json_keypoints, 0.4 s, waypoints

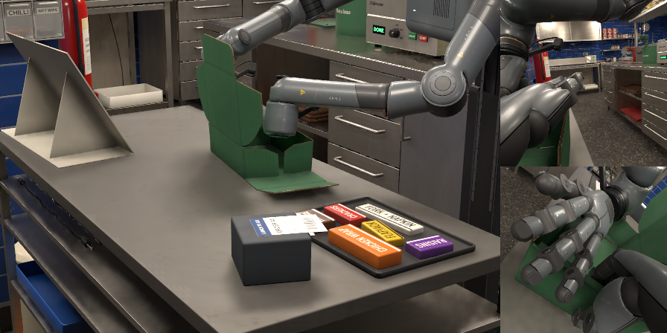R 574 -127 869, 1 0 -100, 0 100 0, 6, tips 16 36 122, 25 58 124, 6 60 124, -14 62 120. L 457 -81 879, -51 -48 -71, -25 88 -41, 28, tips 58 -103 74, 33 -143 97, 6 -153 102, -23 -150 90. Base. Camera 1138 1726 1404, -29 -91 -30, -95 31 -1
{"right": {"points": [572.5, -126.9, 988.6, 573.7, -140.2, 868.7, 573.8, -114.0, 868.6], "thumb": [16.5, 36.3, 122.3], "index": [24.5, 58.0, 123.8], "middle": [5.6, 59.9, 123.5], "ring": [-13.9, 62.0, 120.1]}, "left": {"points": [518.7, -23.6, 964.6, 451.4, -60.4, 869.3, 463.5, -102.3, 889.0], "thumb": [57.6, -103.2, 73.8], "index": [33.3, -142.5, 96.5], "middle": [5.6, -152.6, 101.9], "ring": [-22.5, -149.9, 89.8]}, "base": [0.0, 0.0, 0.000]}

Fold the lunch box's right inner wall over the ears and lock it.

{"right": {"points": [574.2, -126.7, 989.8, 574.7, -142.4, 869.9, 574.8, -111.2, 869.8], "thumb": [16.1, 33.7, 122.6], "index": [24.5, 60.9, 123.9], "middle": [5.6, 63.2, 123.5], "ring": [-13.9, 65.5, 120.1]}, "left": {"points": [522.9, -28.0, 954.7, 447.8, -60.1, 863.7, 462.2, -103.0, 879.6], "index": [33.8, -142.5, 96.5], "middle": [5.6, -152.7, 101.8], "ring": [-20.3, -130.0, 110.2]}}
